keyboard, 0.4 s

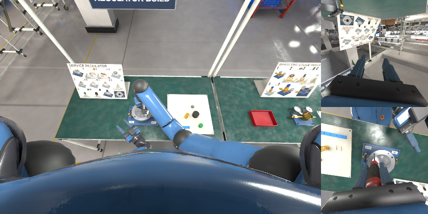R -96 705 349, 0 100 0, -94 0 -34, 30. L -251 767 258, -75 -3 66, -64 -22 -74, 49. Base. Camera 942, 0 89 45, 100 0 0

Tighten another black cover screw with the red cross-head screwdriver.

R> a1 s1 q48 x29
